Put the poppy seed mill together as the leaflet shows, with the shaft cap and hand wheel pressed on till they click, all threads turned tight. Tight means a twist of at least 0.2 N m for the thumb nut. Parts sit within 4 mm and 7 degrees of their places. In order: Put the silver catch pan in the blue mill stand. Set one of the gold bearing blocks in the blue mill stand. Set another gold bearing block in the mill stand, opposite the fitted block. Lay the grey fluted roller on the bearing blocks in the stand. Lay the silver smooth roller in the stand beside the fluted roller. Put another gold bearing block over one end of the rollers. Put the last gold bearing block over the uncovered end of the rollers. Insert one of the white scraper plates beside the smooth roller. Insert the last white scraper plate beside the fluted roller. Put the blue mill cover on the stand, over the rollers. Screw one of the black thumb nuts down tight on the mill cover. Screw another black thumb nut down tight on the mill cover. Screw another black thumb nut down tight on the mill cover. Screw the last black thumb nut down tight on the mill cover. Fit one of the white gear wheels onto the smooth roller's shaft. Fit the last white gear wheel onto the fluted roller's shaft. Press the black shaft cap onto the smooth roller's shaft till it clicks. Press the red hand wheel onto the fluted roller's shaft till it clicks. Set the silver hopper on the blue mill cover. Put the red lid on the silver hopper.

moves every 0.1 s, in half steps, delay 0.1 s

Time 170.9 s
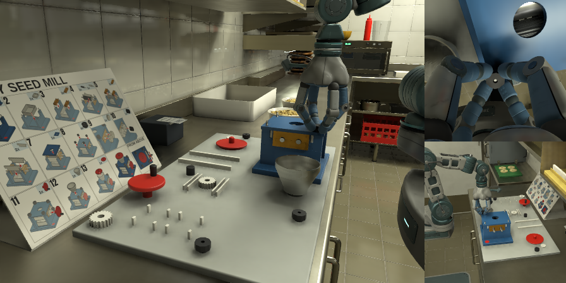C516 R562546445500600500599500513018t500482656i519500657m500519657r481500657e631459434

Rt500514493i475500486m500476486r524500486
Rt500501499i498500499m500498499r502500499
Rt500498500i502500500m500502500r498500500
Rt500496500i504500500m500504500r496500500
Rt500494500i507500500m500506500r494500500
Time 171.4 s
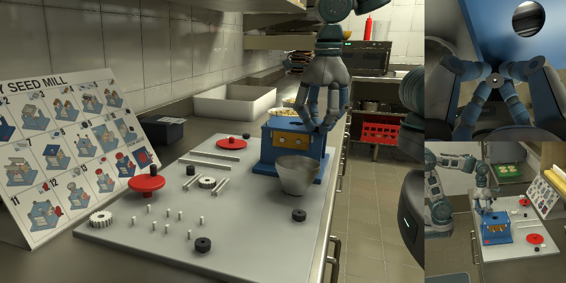C516 R563546445500600500599500511024t500478657i521500658m500521657r478500658e631459434

Rt500494500i507500499m500506500r493500499
Rt500495501i505500500r495500500
Rt500498501i502500500r498500500
R498498499
R500494500
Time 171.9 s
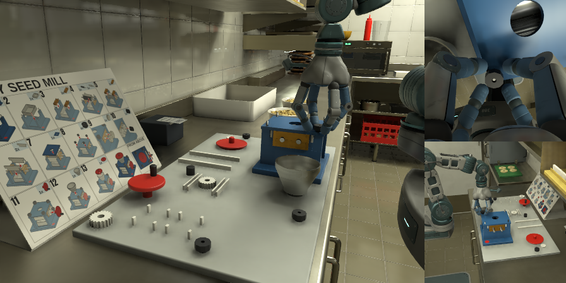C516 R563546445500600500599500511036t500472658i528500657m500527657r472500657e631459434

R500488500
R500478500
R501474498
R501476498
R500484500
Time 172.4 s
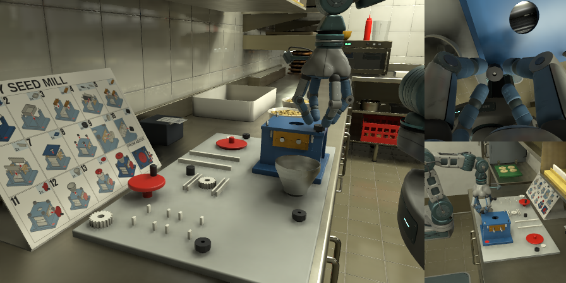C516 R563540445500600500599500511036t500472658i528500658m500527657r472500657e633460434

hold
hold
hold
R495498492500490500500t500498500i502500500m500502500r498500500
R490496482500480500500
R484500463500460500500
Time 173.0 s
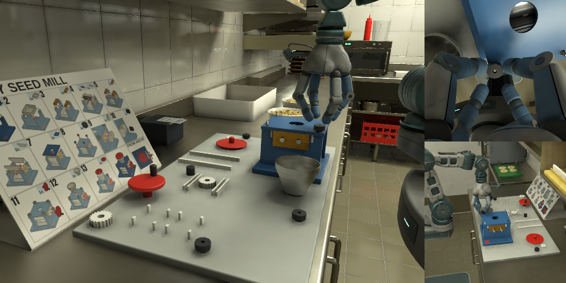C516 R562539444500600500599500516038t500471658i528500658m500528657r472500657e632460434

R477506447500440500500
R471514431500424500500
R466522420500412500500
R464530417500408500500
R462534415498406499500
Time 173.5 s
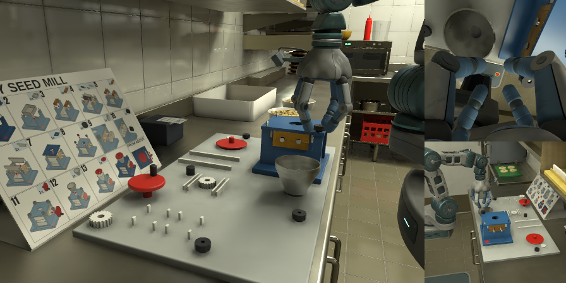C516 R555543427500600501569499572040t500470658i530500658m500529657r471500657e622459437

R464534417498406499500
R464534417499408502500
R464538417499408502500
R466542420497410501500
R469546430497420501500
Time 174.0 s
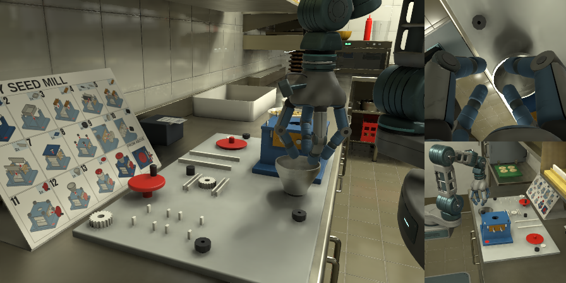C516 R546552407500600501499499600040t500470658i530500658m500529657r471500657e607459433

R474546440499434502500
R481538459499456502500
R489526476499474502500
R495512492499488502500
hold
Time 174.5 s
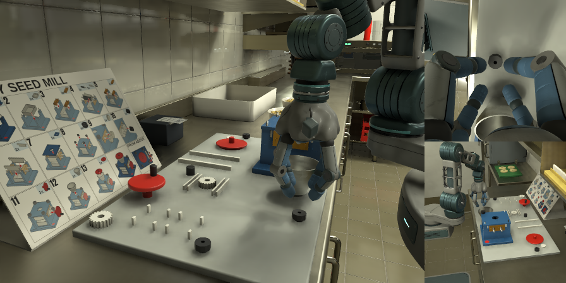C516 R540563393500600500447500585040t500470658i530500658m500529657r471500657e592459425

hold
hold
hold
R500506500500492500500
R500516500500484500500
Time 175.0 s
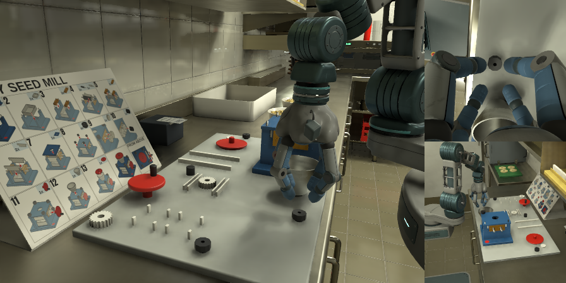C516 R540563393500600500446500584040t500470658i530500658m500529657r471500657e592459425

R500532500500478500500
R500542500500476500500
R502544501500484500500
R500538500500494500500
R500526500
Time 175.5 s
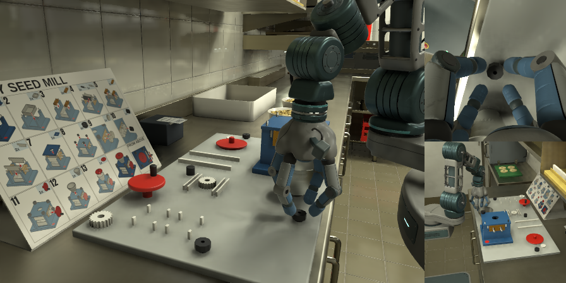C516 R540571393500600500433500574040t500470658i530500658m500529657r471500657e587460422

R500516500
hold
hold
hold
Rt500506500i495500500m500496500r505500500
hold
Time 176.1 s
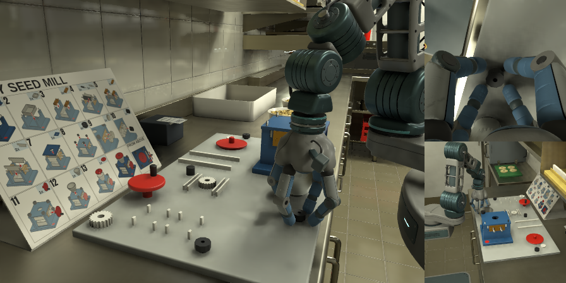C516 R540575393500600500433500574040t500470658i529500658m500529657r471500657e585461421

Ri495500500
Rt500506500i495500500m500496500r505500500
Rt500506500i495500500m500496500r505500500
Rt500506500i495500500m500496500
Ri495500500m500496500r505500500
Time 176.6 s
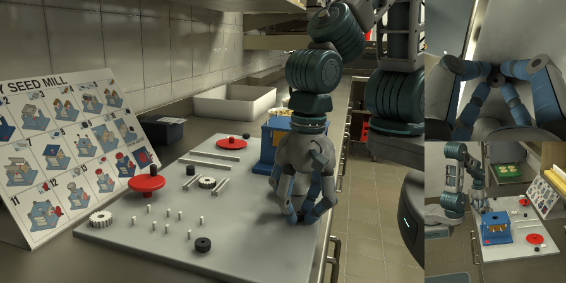C516 R540575393500600500433500574025t500480658i522500658m500524657r478500657e585461421

Rt500504498i495500498m500496498r505500498
Rt500511494i485500492m500485493r515500493
Rt500517490i476500485m500476486r524500486
R500498500t500518490i474500484m500473485r526500485
R500492500i475500485
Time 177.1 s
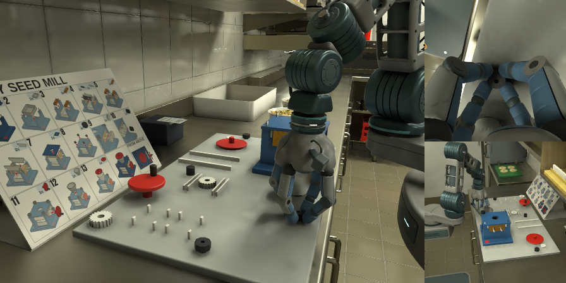C516 R540575393500600500433500574021t500482657i520500657m500523657r480500657e585461421

R502478501500498500500t500516491r525500485
R501460506500496500500
R500442514500488500500
R501428527500474500500
R502426544501456498500
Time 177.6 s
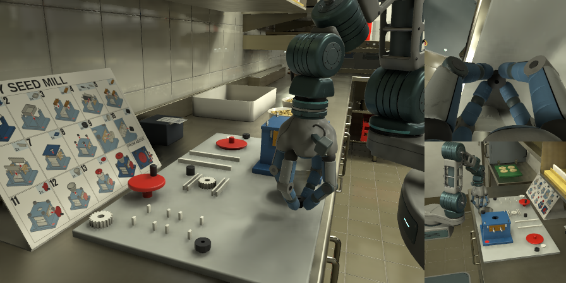C516 R540567394500600500430500571021t500483656i519500657m500523657r480500657e591459424

R503432562501440498500
R503444576501426498500
R505458584501418498500
R504468589501414498500
R503474590500410500500
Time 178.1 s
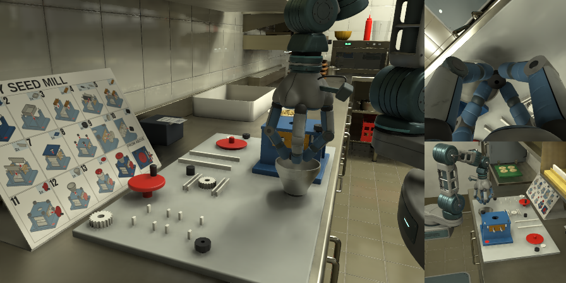C516 R541550411500600500402500522021t500483656i519500657m500523657r480500657e605459432

R505476591502410501500
R505476591502410501500t500515492i476501486r525501485
R505476591503410499500
R504478593503412499500i476501486m500473485r525501485
R504480593503412499500i476501486r525501485
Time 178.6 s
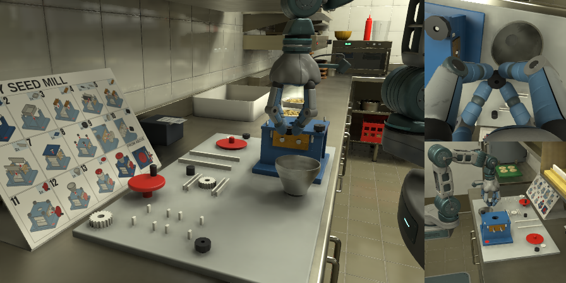C516 R542543435500600499418499443021t500483656i519500657m500522657r481500657e612459434

R503480590503410499500i476502486r525502485
R503482590502410501500i476502486r525502485
R505484591502410501500i476502486m500473484r525502485
R505486591502412501500i476502486r525502485e487506527
R503484590503412499500i476502486r525502485e485508531
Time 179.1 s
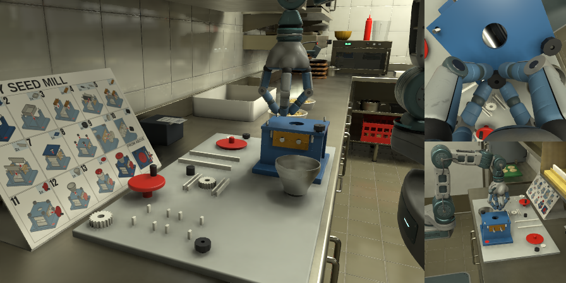C516 R544538460500600499486499401021t500483656i519500657m500522657r481500657e611459438

R504486586503416499500i476502486r525502485
R503488576502426501500i476502486r525502485
R502492556502444501500i476502486r525502485
R502494537502462501500i476502486r525502485
R500496519502478501500t500514493i476502486r525502485
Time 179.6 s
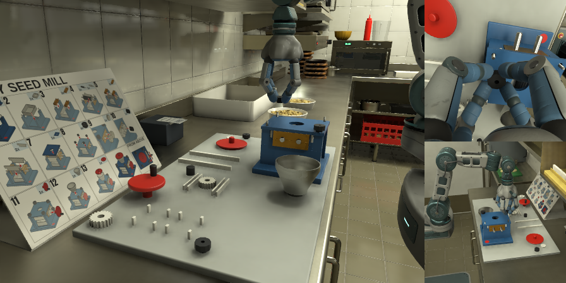C516 R545535481500600500556500417021t500483656i519500657m500522657r481500657e606461446

R500498507i476502486r525502485
Ri476503486r525502485
Ri476503486r525503485
Ri476503486r525503485
R497502501i476503486r525503485
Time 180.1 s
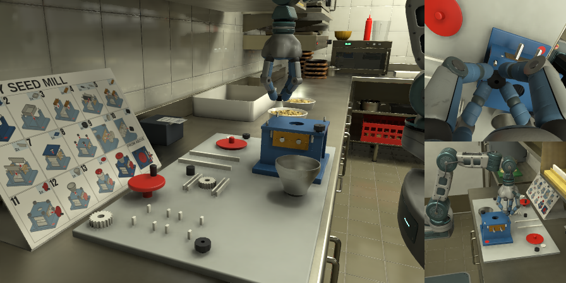C516 R545534483500600500561500421021t500483657i519500657m500522657r481500657e606461446

R496504502i476503486r525503485
R496512502i476503486r525503485
R497524501i476503486r525503485
R500534500i476503486m499473484r525503485
R501536498i476503486m499473484r525503485
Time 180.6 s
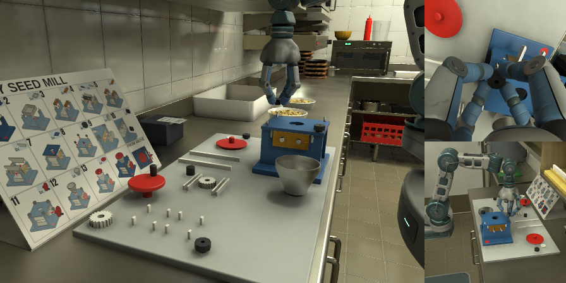C516 R544538483500600500561500421021t500483657i519500657m500522657r481500657e605462446

R501528498i476503486m499473484r525503485
R500518500i476503486m499473484r525503485
R500510500i476503486m499473484r525503485
Ri476503486r525503485
Ri476503487r525503485
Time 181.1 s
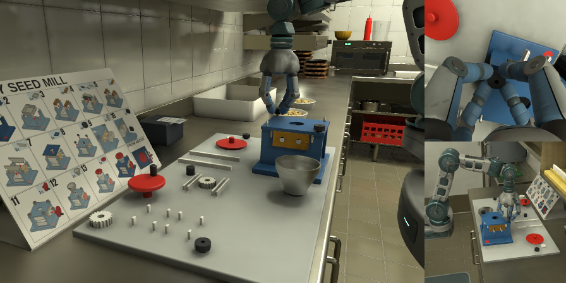C516 R544544483500600500561500421021t500483657i519500657m500522657r481500657e605462447

Ri476503487m499472484r525503485
Ri476503486r525503485
R500502500i476503486r525503485
R500506500i476504486m499472483r525503485
R500510500i476504486m499472483r525503485
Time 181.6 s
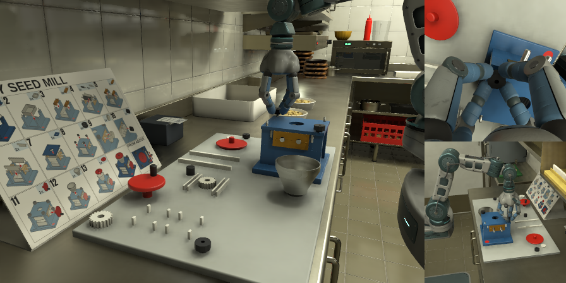C516 R544544483500600500561500421021t500483657i519500657m500522657r481500657e605462447

R500510500t500514493i476504486m499472483r525504485
R500506500i476504486m499472483r525504485
Ri476504486m499473484r525504485
Ri476504486m499473484r525504485
Ri476504486m499473484r525504485
Ri476504486m499473484r525504485
R500504500500526500500i476504486r525504485
R500504500500572500500i476504486r525504485
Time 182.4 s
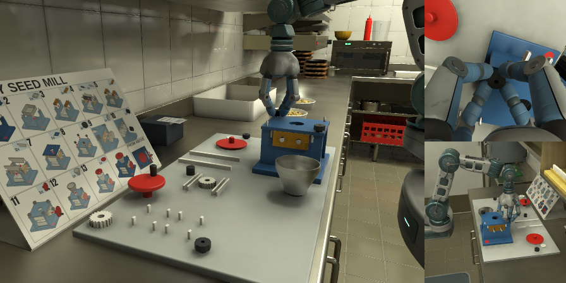C516 R544545483500600500559500419021t500482657i520500657m500522656r481500657e604462447

R502504501500606500500i476504486r525504485
R502504501498618499500t500514493i475504486r525504485
R503504499498620499500i476504486r525504485
R503504499500618500500i476504486r525504485e501500498
R501504498501618498500i476504486r525504485
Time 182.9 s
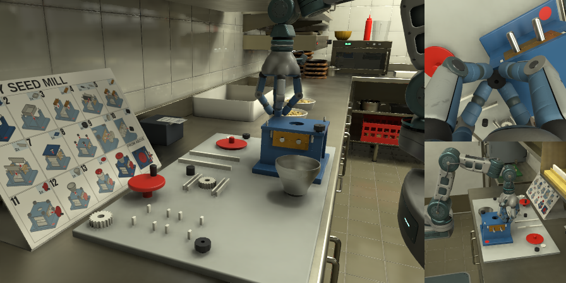C516 R545545483500600500467500406021t500482657i520500657m500522656r481500657e604461446

R502504497500620500500i476504486r525504485
R502504497498620499500i476504486r525504485
R502504497498618499500i476504486r525504485
R501504496498618499500i476504486r525504485
R501504496500618500500i476504486r525504485
